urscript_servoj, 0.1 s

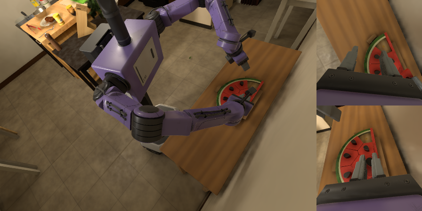R joints 114 21 42 87 25 -25 93, 600 20 89, 25 78 -57, 95 -30 0, 17. L joints 105 41 78 108 34 111 68, 553 189 136, 40 30 -86, 62 -79 1, 56. Torso joints 720. Base. Camera 508 -454 773, -37 39 -84, 90 39 -21
servoj([1.9959, 0.3736, 0.7379, 1.5140, 0.4369, -0.4367, 1.6233]) # right
rq_move(209) # right
servoj([1.8340, 0.7214, 1.3610, 1.8797, 0.6015, 1.9421, 1.1849]) # left
rq_move(103) # left
set_torso([0.720])
set_base([0.000, 0.000, 0.0000])

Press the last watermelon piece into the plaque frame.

servoj([1.9336, 0.1660, 0.7725, 1.3478, 0.4753, -0.3669, 1.6795]) # right
rq_move(255) # right
servoj([1.8782, 0.9670, 1.3231, 2.0110, 0.5967, 1.9048, 1.0947]) # left
set_base([0.000, 0.000, 0.0001])
